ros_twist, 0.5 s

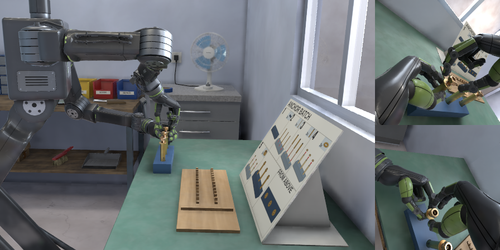R 436 13 123, -2 -1 -100, 89 45 -2, 30, tips 15 25 124, 24 69 125, 6 69 125, -10 40 66, -22 39 60. L 439 22 80, -14 -98 -15, -99 14 0, 11, tips 15 -33 124, 24 -60 126, 6 -59 125, -10 -40 62, -21 -39 56. Base. Camera 186 -1312 441, 24 94 -23, 97 -24 2

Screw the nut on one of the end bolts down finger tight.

right_twist: {linear: {x: 0.000, y: 0.000, z: 0.000}, angular: {x: 0.00, y: 0.00, z: 0.00}}
right_gripper: {position: 0.030}
right_thumb: {thumb_x: 0.000, thumb_y: 0.000, thumb_z: 0.000}
right_index: {index_x: 0.000, index_y: 0.000, index_z: 0.000}
right_middle: {middle_x: 0.000, middle_y: 0.000, middle_z: 0.000}
right_ring: {ring_x: 0.000, ring_y: 0.000, ring_z: 0.000}
right_little: {little_x: 0.000, little_y: 0.000, little_z: 0.000}
left_twist: {linear: {x: -0.001, y: 0.000, z: -0.003}, angular: {x: 0.00, y: 0.00, z: 0.00}}
left_gripper: {position: 0.000}
left_thumb: {thumb_x: 0.000, thumb_y: 0.000, thumb_z: 0.000}
left_index: {index_x: 0.000, index_y: 0.000, index_z: 0.000}
left_middle: {middle_x: 0.000, middle_y: 0.000, middle_z: 0.000}
left_ring: {ring_x: 0.000, ring_y: -0.002, ring_z: -0.007}
left_little: {little_x: -0.002, little_y: -0.002, little_z: -0.006}
cmd_vel: {linear: {x: 0.000, y: 0.000}, angular: {z: 0.000}}
